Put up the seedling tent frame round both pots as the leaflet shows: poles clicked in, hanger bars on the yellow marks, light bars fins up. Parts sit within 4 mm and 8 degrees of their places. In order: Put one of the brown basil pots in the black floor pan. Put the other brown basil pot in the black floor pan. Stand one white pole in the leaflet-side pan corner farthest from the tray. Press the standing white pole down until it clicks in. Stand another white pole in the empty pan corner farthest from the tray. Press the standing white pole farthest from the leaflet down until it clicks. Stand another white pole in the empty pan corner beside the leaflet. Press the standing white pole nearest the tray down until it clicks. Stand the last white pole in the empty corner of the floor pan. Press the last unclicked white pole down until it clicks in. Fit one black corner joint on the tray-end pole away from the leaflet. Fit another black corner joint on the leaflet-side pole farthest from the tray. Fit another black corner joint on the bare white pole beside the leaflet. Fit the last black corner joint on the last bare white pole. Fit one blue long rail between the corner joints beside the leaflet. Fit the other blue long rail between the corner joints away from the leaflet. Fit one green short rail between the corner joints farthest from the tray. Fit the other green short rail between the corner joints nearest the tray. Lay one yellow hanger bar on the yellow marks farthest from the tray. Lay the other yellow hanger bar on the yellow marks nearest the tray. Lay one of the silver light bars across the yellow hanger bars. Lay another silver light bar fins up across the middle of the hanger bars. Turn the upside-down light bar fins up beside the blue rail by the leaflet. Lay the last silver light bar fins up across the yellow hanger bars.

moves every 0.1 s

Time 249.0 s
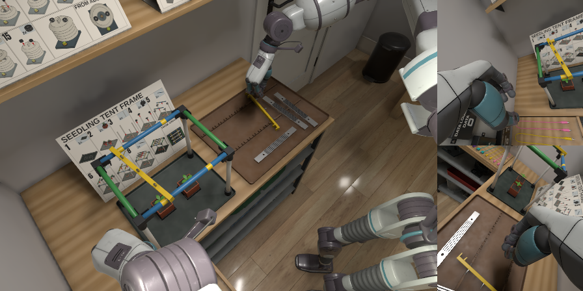C556 R537699452512598513427518434000t522552652i534563654m509563653e652606488 L461640277499600500592501460032t521468653i534415655m509415654e557571177

R506515523498504502500t500487501i499509499m500514501 L510487514499507504500t500499500i500502500m500502500
R508521532497507504500t500486502i500512501m500512502 L513485518499510507500t501493498i500504499m500504499
R510527537496508506500 L514484518499513510500t500506502i501498501m500499501
R510532538495509506500 L513485517499515511500t500504501e508498495
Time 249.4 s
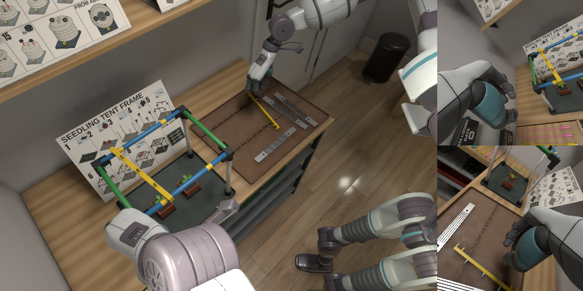C556 R540708464507599509421511440015t521540653i534575654m509576655e656604487 L466634284489599499585509448022t522461652i533419654m509419654e559570176

R509537535495510506500 L513486516499516511500i500498501e508500494
R507541529496510506500 L512486516499515510500e507501494
R505542519497507505500 L511487516499515510500
R502537511498505504500 L511485516499515510500
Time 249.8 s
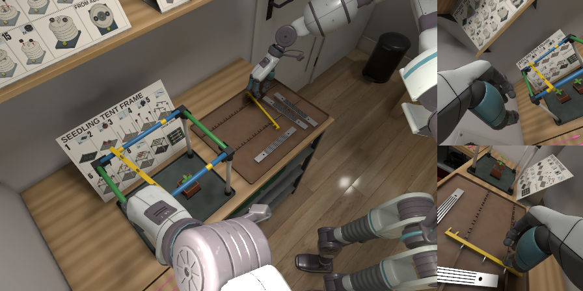C556 R543724476500600501413501450018t522539653i534577655m509577655e656606487 L470628291473596501569520430028t521466653i534417655m509418654e562570174

R501527504 L512485516499515510500
R501517500 L513486515499515511500
R500507499 L512486515499516511500
L512486515499516510500e504499498
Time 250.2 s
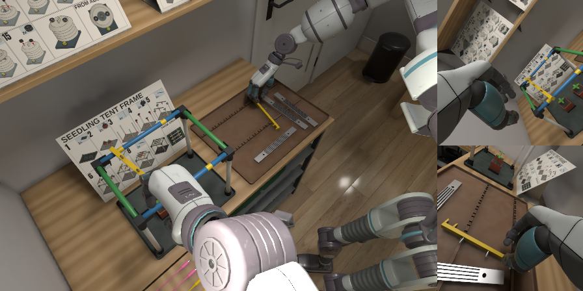C556 R543732477499600501412499452018t522539653i534577655m509577655e653609488 L475621298459591507548528417028t521466653i534417655m509418654e564572172

L512486515499515510500
L512486515499515511500
L512487515499515510500
L511486515499515510500
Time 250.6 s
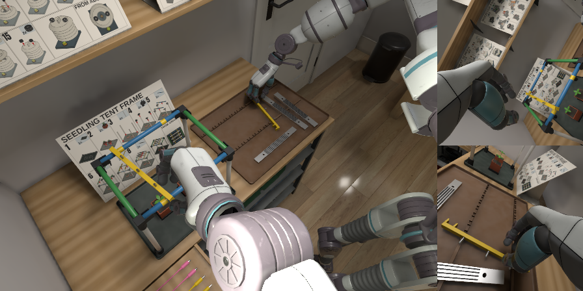C556 R543732477499600501412499452018t522539653i534577655m509577655e653609488 L480615304447584515523531408028t521466653i534417655m509418654e565572171

L511486515499515511500
L511487516499515511500
L512485517499514509500e496501503
L511485516499513508500e496499504
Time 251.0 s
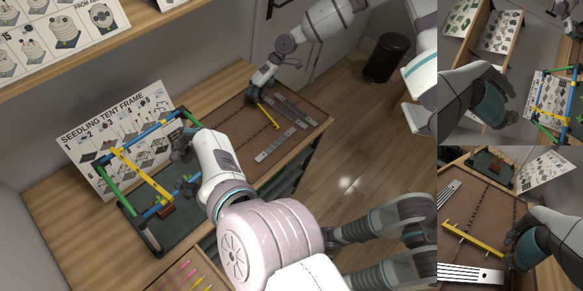C556 R543732477499600501412499452018t522539653i534577655m509577655e653609488 L484609312440575526499531405028t521466653i534417655m509418654e564573171

L509487514500509505500
L507491511500504502500
L504494506
hold
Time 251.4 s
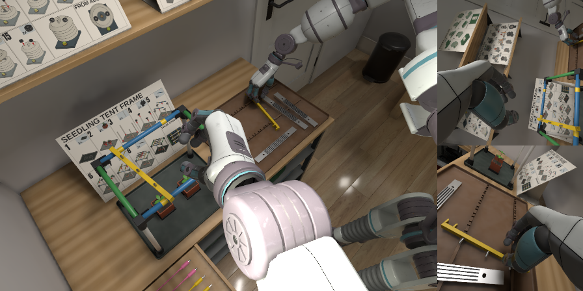C556 R543732477499600501412499452018t522539653i534577655m509577655e653609488 L487604316438572530489530405028t521466653i534417655m509418654e563571172

L500501499500500500500
hold
R500500500
hold
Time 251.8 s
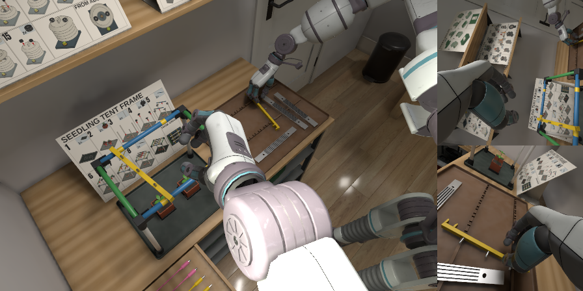C556 R543732477499600501412499452018t522539653i534577655m509577655e653609488 L487604316438572530489530405028t521466653i534417655m509418654e563571172

R500504500
R500508500
R500516500499500500500
R499524500
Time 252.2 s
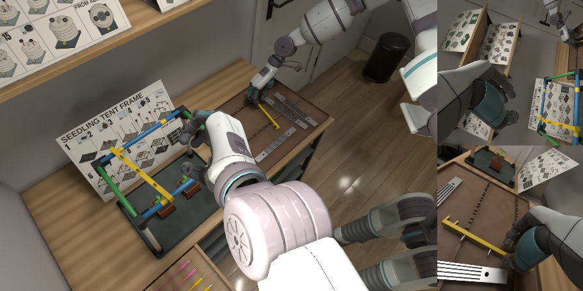C556 R543736477499600500412499452018t522539653i534577655m509577655e652610488 L487604316438572530489530405028t521466653i534417655m509418654e563571172

R499524500
R500518500
R500510500
hold
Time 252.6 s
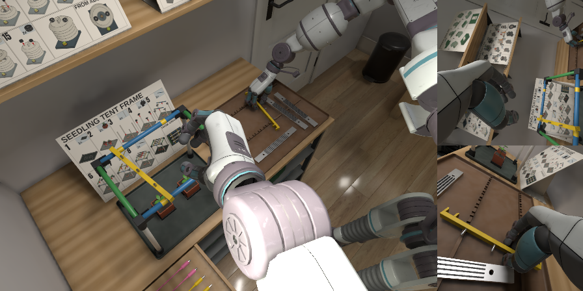C556 R542744477499600500412499452018t522539653i534577655m509577655e647613489 L487604316438573530489530405028t521466653i534417655m509418654e563571172

R501501499
Rt500502500i500499500m500499500 L500500500
Rt500506500i500495500m500496500
Rt500507500i500494500m500495500
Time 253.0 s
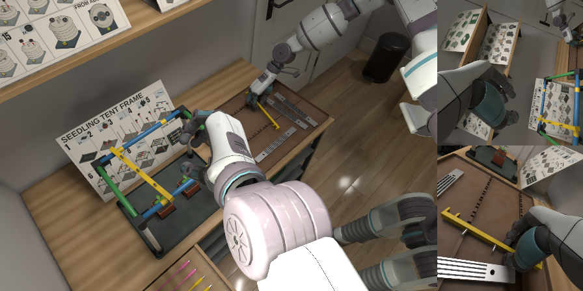C556 R543744477499600500412499452012t522542654i534574655m509575655e647613489 L487604316438572530489530405028t521466653i534417655m509418654e563571172

Rt500506500i500494500m500494500
Rt500505500i500494500m500494500
Rt500502499i500498499m500499499
Rt501517494i498492497m500494496
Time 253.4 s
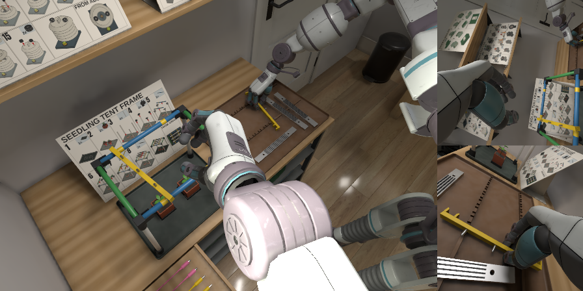C556 R543744477499600500412499452007t522543654i534570655m509571655e647613489 L487604316438572530489530405028t521466653i534417655m509418654e563571172

Rt503531487i497486494m499488493
Rt505538482i496482492m498483491
Rt505536483
Rt505536483i496481492m499482491
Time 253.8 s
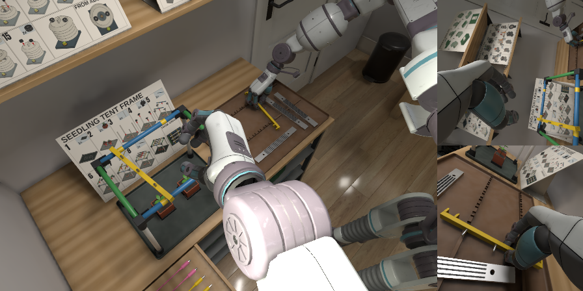C556 R543744477499600500412499452003t521547653i534570655m507571654e647613489 L487604316438572530489530405028t521466653i534417655m509418654e563571172

hold
hold
R500499500
R500494500
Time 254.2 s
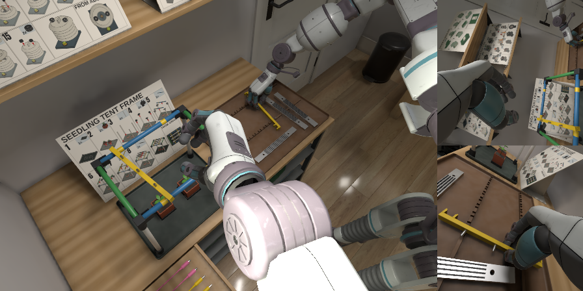C556 R543744477499600500412499452003t522547653i534570655m511571654e647613489 L487604316438572530489530405028t521466653i534417655m509418654e563571172

R500487500
R500480500
R500476500
R498473496
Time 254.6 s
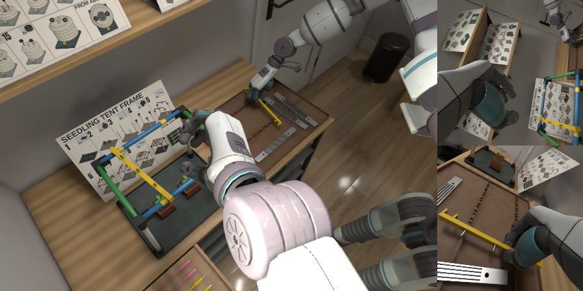C556 R543735477498600500412499452003t522547653i535570655m511571654e651610488 L487604316438572530489530405028t521466653i534417655m509418654e563571172

R496470491499500500500
R490466480497502498500e510492498
R486463472496505497500
R482463466494507495500
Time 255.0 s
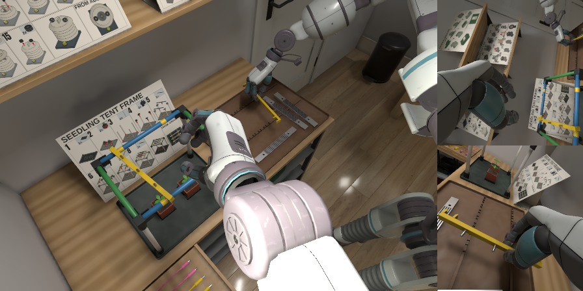C556 R538720468501600496410499456003t522547653i535570655m511571654e655607488 L487604316438572530489530405028t521466653i534417655m509418654e563571172

R482465463491509494500
R481466462489511493500
R481467462489512492500
R480469462489512492500
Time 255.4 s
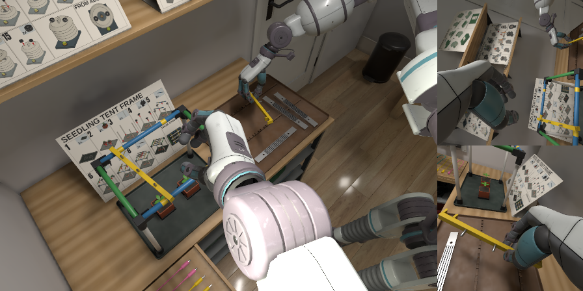C556 R531706451510598481405504470003t522547653i535570655m511571654e652605488 L487604316438573530489530405028t521466653i534417655m509418654e563571172

R480470461489512492500
R480469461488512492500t506535484
R481469460488512492500
R481470461489513492500
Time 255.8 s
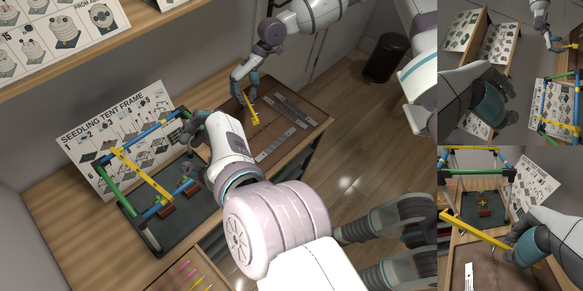C556 R523693434516591463402511486003t522547653i535570655m511571654e646608489 L487604316438573530489530405028t521466653i534417655m509418654e563571172

R481471460489513492500
R480472460489512492500
R481472460489512492500
R481472459489512492500
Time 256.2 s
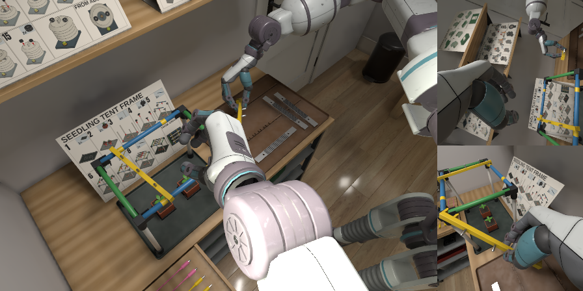C556 R515681416518582446403522501003t522547653i535570655m511571654e637612490 L487604316438573530489530405028t521466653i534417655m509418654e563571172

R481472460489513492500
R481473459488513492500
R481473459488512493500
R482474458489512493500
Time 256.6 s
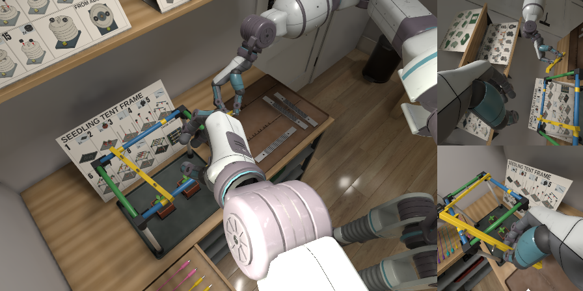C556 R507669398515570430407534514003t522547653i535570655m511571654e626618490 L487604316438573530489530405028t521466653i534417655m509418654e563571172

R482473458489512492500e469510497
R482474458489512492500e466507495
R482474458489512492500
R482476457489512492500
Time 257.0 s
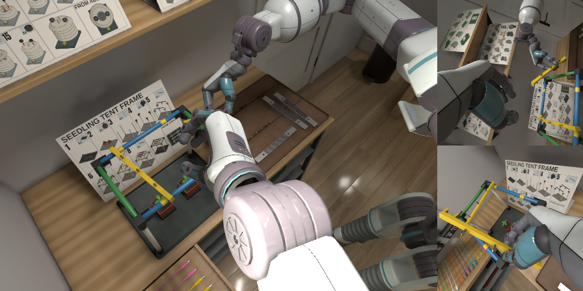C556 R499657379510556418415548522003t522547653i535570655m511571654e611622488 L487604316438573530489530405028t521466653i534417655m509418654e563571172

R482475457489513492500
R482475456489513493500
R483476456489512493500
R483477456489512492500e459505486
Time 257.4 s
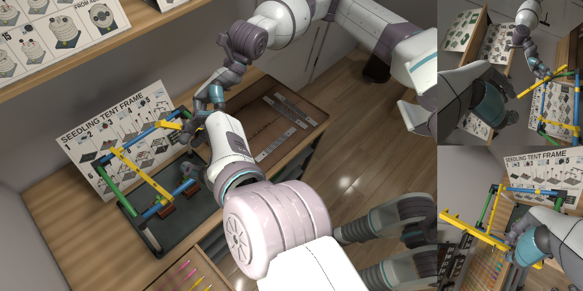C556 R491646360500541409426561528003t522547653i535570655m511571654e595626483 L487604316438573530489530405028t521466653i534417655m509418654e563571172

R483477455489512492500e457503483
R483479454491510494500e455503480
R484480453493508495500
R485485454495506496500
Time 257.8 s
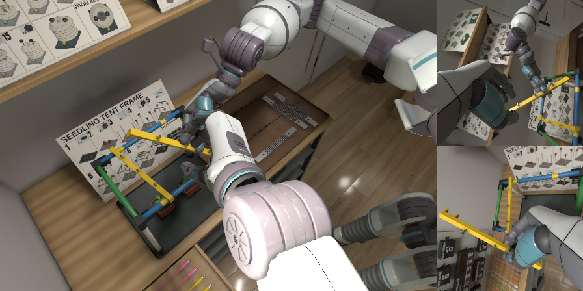C556 R484637341491530405436571529003t522547653i535570655m511571654e576627475 L487604316438573530489530405028t521466653i534417655m509418654e563571172

R488490458497504498500
R492496469
R497501480
R500502491t506536483m497481490
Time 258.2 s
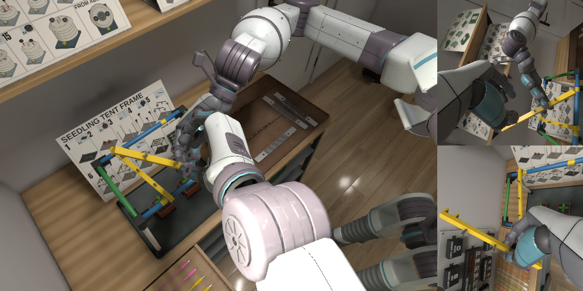C556 R481635328489529405438573529003t522547653i535570655m511571654e563629467 L487604316438573530489530405028t521466653i534417655m509418654e563571172

hold
hold
R500500501
L499501500
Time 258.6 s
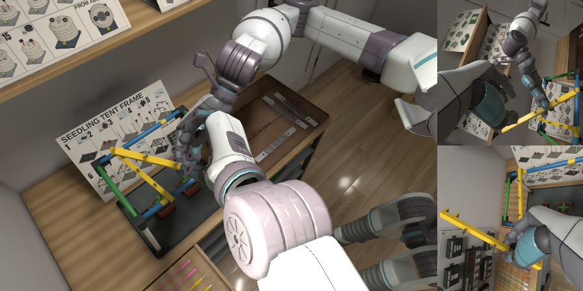C556 R481636329489528405437572529003t523547653i535570655m513570654e563630467 L487604316438572530489530405028t521466653i534417655m509418654e563571172

L496504502
L492509504
L486516507500499500500
L481522510499498500500
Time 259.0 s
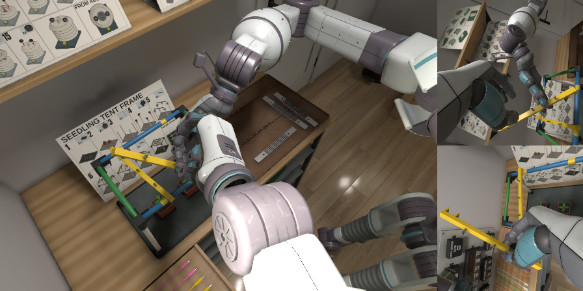C556 R481636329489529405437572529003t523547653i535570655m513570654e563630466 L483609318438573530490530405028t521466653i534417655m509418654e560572174

L479524511
L478524510e483498515
L479524509500499501500e484498514
Rt506536483m494481490e501497501 L480523508
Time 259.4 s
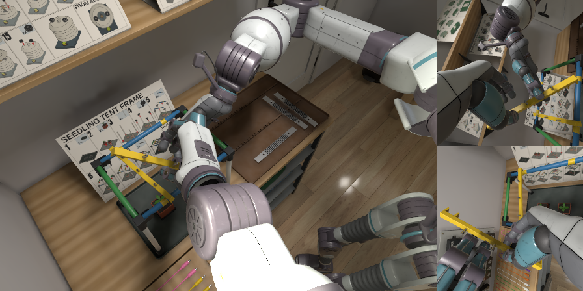C556 R481636329489529405437572529003t523547653i535570655m513570654e563630467 L474619323437573528492529405028t521466653i534417655m509418654e553571180

L485519507
L489511505
L494507502
Rm498483491
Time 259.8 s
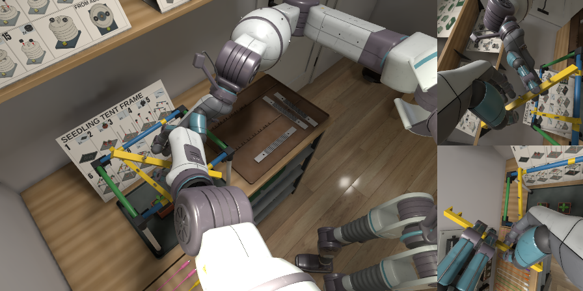C556 R481636329489529405437572529003t523546653i534571655m509570654e563629467 L469624324437572528492529405028t521466653i534417655m509418654e549572184

hold
Lt500498500i500502500m500501500
Lt500495500i500505500m500504500
Li500506500
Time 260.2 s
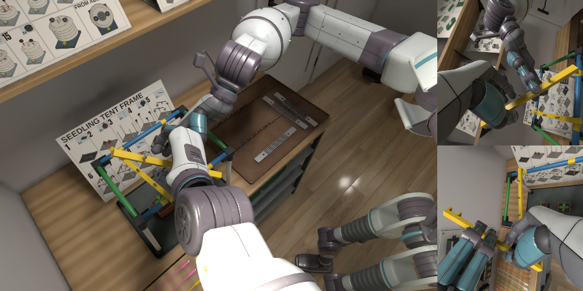C556 R481636329489529405437572529003t523546653i534571655m511570654e563629467 L470624324437572528492529405023t522464653i534420655m509420654e549572184

Lt500495500i500506500m500504500
Lt500496500i500506500m500504500
Lt500496500i500506500m500504500
Lt500496500i500506500m500504500
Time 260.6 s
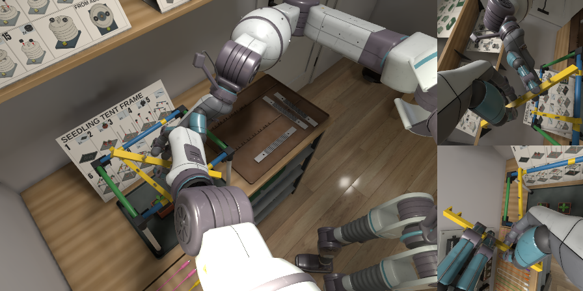C556 R481636329489529405437572529003t523546653i534571655m511570654e563629467 L470624324437572528492529405014t522459653i534426655m509424654e549572184

Lt500499500m500505500
Lt500501500i500501499
Lm500505500
Lt500492498i499506498m500502499
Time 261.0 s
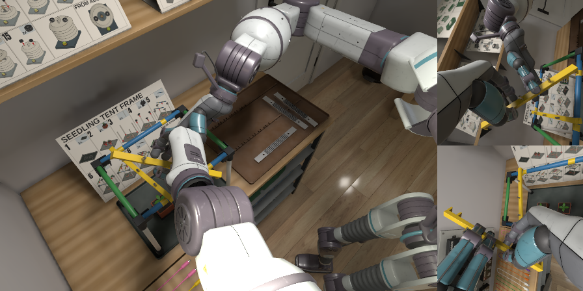C556 R481636329489529405437572529003t523546653i534571655m511570654e563629467 L470624324437572528492529405012t522461654i534428655m509429655e549572184

Lt502477493i498512496m500507496
Lt504464486i497518494m499513493
Lt504462483i496520492m499516491
Li496521492
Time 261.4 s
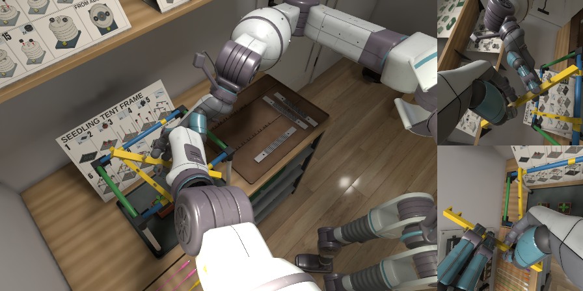C556 R481636329489529405437572529003t523547653i534571655m511570654e563629467 L470624324437572528492529405007t522457653i534429655m510429654e549572184

hold
hold
hold
Rt504528488i497486494m497486493
Rt501510497i499495498m499495498
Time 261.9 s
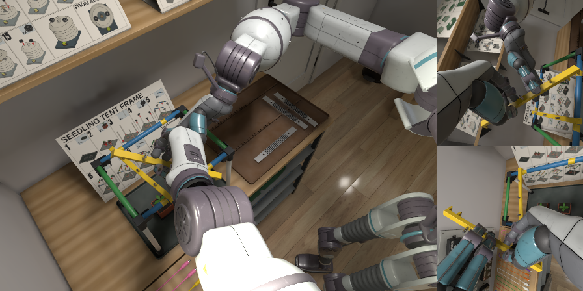C556 R481636329489528405437572529004t523546653i535571655m510570654e563629467 L470624324437572528492530405007t522457653i536429655m510429654e549572184

Rt500499500i500501500m501500500
Rm501500500
Rt500499500m500501500
Ri500501500
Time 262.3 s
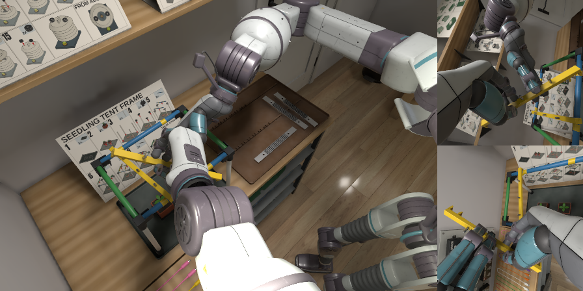C556 R481636329489528405437572529008t523544653i535573655m511572655e563629467 L470624324437572528492529405007t522457653i536430655m510428654e549572184

Rt501498499i500503499m500503499
Rt500494499i499506499m500507499 Lt505464484m497517491
Rt499491500i499508499m499509499
Rt499494500i499505500m499506500 L500500500
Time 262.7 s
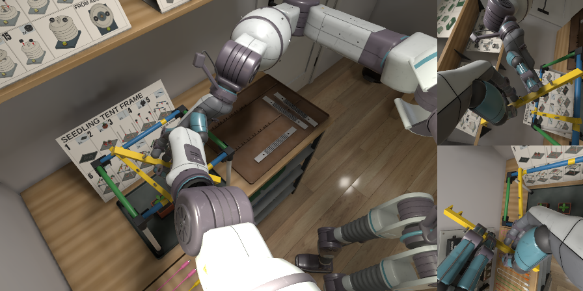C556 R481636329489528405437572529022t522538653i534580654m510580654e563629467 L470624324437572528492529405007t521457653i536430655m509428654e549572184

Rt499497501m499502501
hold
R500500501i500499500
R501498506
R501496512
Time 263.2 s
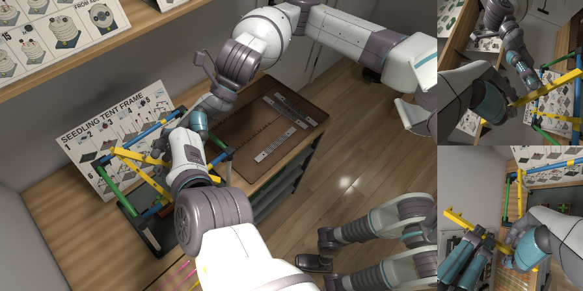C556 R481635330489529405437572529024t522536654i534580654m510580655e564629467 L469624324437572528492529405007t521457653i536430655m509428654e549572184

R503493523
R504491532
R505489537
R504489536 Lt507463484i494521491
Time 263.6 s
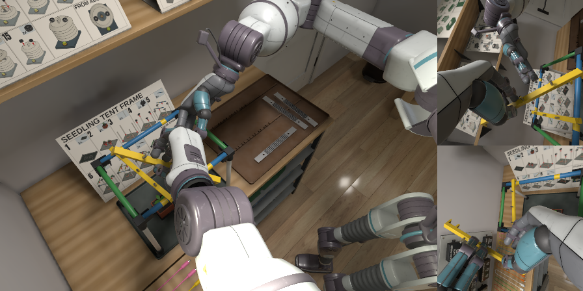C556 R483631343489528405437572529023t522536654i534580654m510580655e573627473 L470624324437572528491529405007t521457653i536430655m509428654e549572184

R503492527
R502495517e515494508
R500498507e507495504
hold
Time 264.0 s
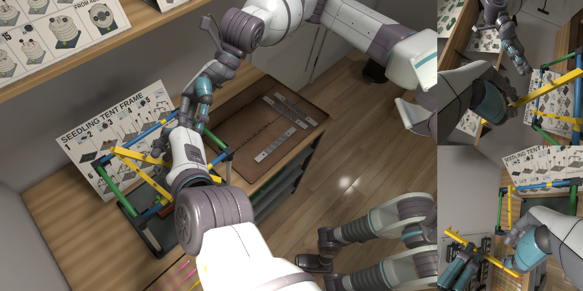C556 R483629350489529405437572529023t522536654i534580654m510580655e580624477 L470624324437572528491529405007t522457653i537430655m509428654e549572184

R500501500
hold
hold
hold
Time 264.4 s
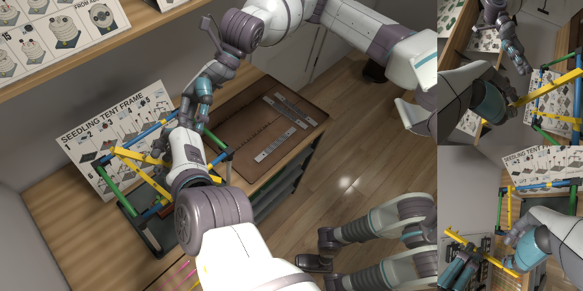C556 R483629350489529405437572529023t522536654i534580654m510580655e580624477 L470624324437572528491529405007t522457653i537430655m509428654e549572184

R503503505t500497500i500503501m499503500 L506501502
R508507511t500495500i500505501m499505500 L512502505499501499500
R516513521501498501500i500505500 L521504512498504497500
R524517530503496503500 L527505520496507495500
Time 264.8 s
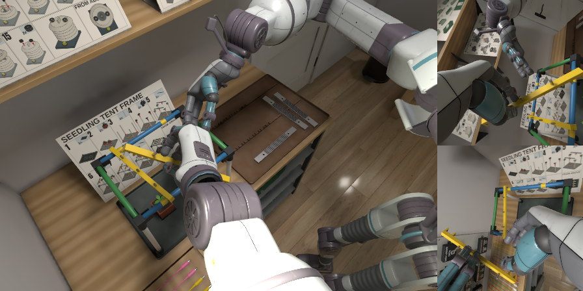C556 R488633356490530405436571529032t522532654i534584655m509585655e586625480 L476625327440574529489528405007t522457653i537430655m509428654e548572184

R528521537505493505500 L528509527494510493500
R529523539507490507500 L525510531493512492500
R527523538509487508500 L518513534492513490500t507463483i492521490
R525521535510486509500 L510513535493514490500e465520533
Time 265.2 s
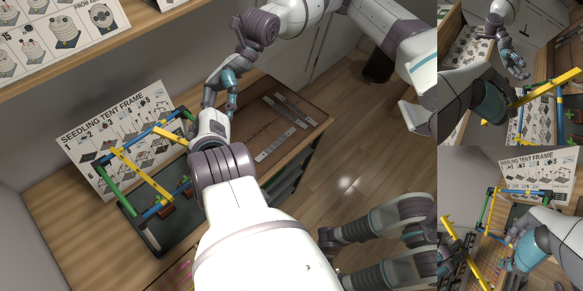C556 R499642370498538408426562527034t522531654i534585655m509585655e607622487 L485629339452583529477520405007t522457653i535430655m509428654e540574193

R524521533510486509500 L502515537493514490500e463522538
R525521534510487509500 L496515538493514491500e463523543
R526520535510487509500 L491515538493513491500i500523490m499514493e464524549
R526521535510486509500 L486516537493513491500e466524553
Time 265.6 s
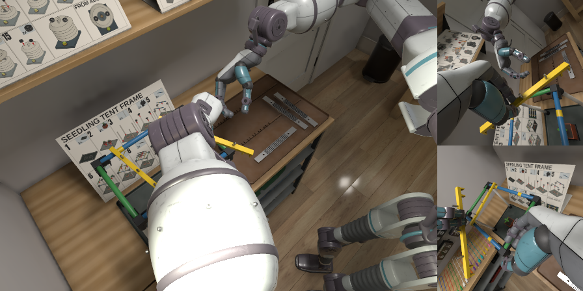C556 R511652387510554416413546519034t522531654i534585655m509585655e625617490 L485637356472592528459514410007t524457653i531428655m509431653e524583211

R526521534510486510500 L481518535493513491500e469524556
R526523533510486509500 L478521533492513491500e472524559
R525521533510486509500 L476519530492513491500t503463483m499514493e476522562
R526522533510486509500 L475522528493513491500e480522565
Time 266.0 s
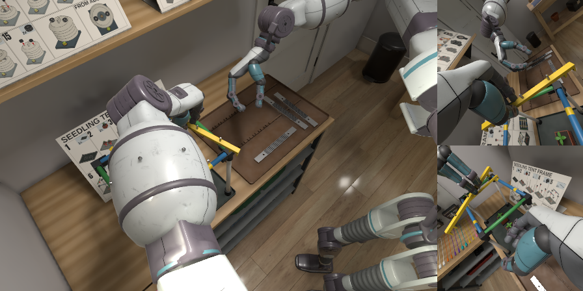C556 R523662401518568429405531506034t522531654i534585655m509585655e640610490 L476645369490597521443512419007t524457653i533429655m509430653e512593235

R526522533510486510500 L475525526493513491500e484524568
R526522532510487510500 L476528524493512492500e489522569
R527524532510487509500 L481534518494509495500e494522556
R527523532510486509500e528491494 L486534512496505497500e497519538
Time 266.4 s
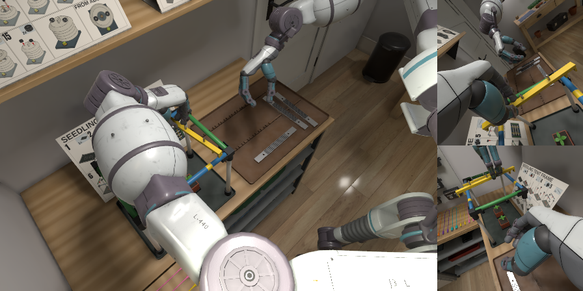C556 R534673416519580443402518491034t522531654i534585655m509585655e653604488 L468658378504599514432513428007t524457653i533429655m509430653e507604262

R526523531510486509500e527493494 L493527504
R527525530511486509500e524494493 L498519500499500501500
R527524530511486509500 L499507498t502463484
R527525530510486509500
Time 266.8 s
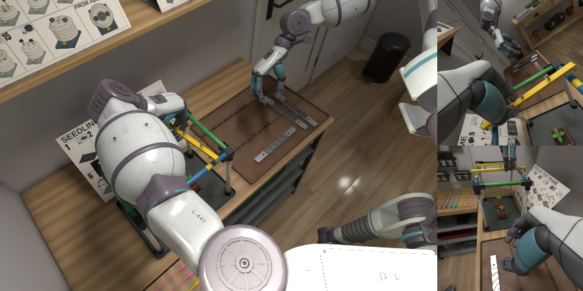C556 R543682428518589458403508476034t522531654i534585655m509585655e664601485 L467664379505599513431512428007t524457653i533429655m509430653e507608266

R526527531510487509500
R526528532510487509500
R525529530510486509500
R525530529511486509500
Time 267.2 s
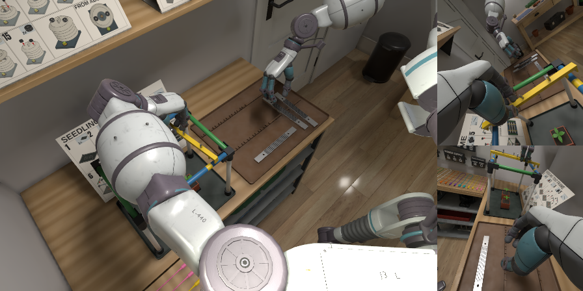C556 R555696443511597477410500456034t522531654i534585655m509585655e673599482 L467665379504599512431512428007t524457653i533429655m509430654e507608266

R525531528511486509500
R525532528511486509500e519508494
R524534527510486509500
R523537526510487509500 Lt501463483i496521491
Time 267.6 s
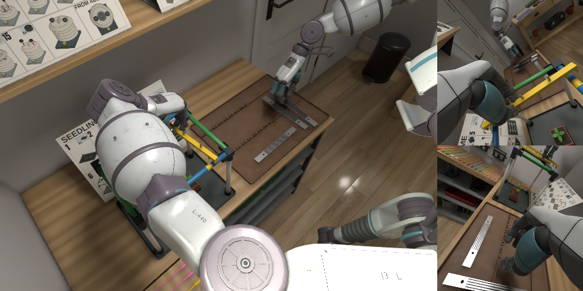C556 R565710456501600493421496439034t522531654i534585655m509585655e681602479 L467664379504599513431512428007t524457653i533429655m509430654e507608266

R522542524509489508500
R518545522507491507500
R513545516505493504500
R508542509503496502500
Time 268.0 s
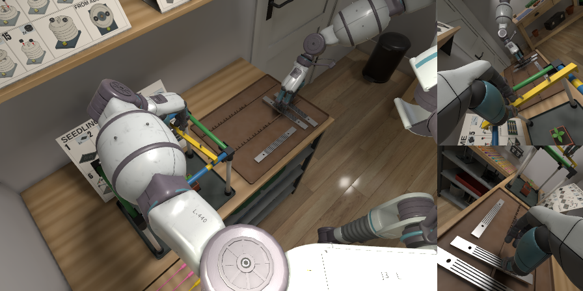C556 R572729464492600502429496430034t522531654i534585655m509585655e683609479 L467664379504599512431512428007t523457653i533429655m509430654e507608266

R504532504
R501521501501500500500
R500509500
hold
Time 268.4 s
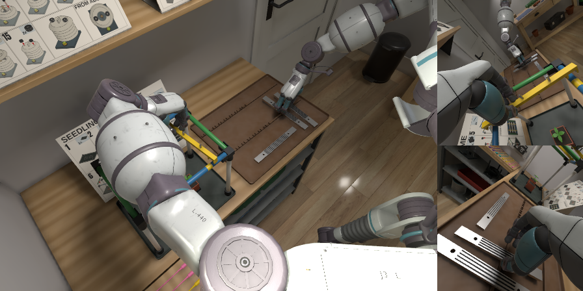C556 R572737465492600503429496429034t522531654i534585655m509585655e679612481 L466665379504599512431512428007t523457653i533429655m509430654e507608266

hold
hold
R500501500 L500500500500501500500
L500501499500506501500
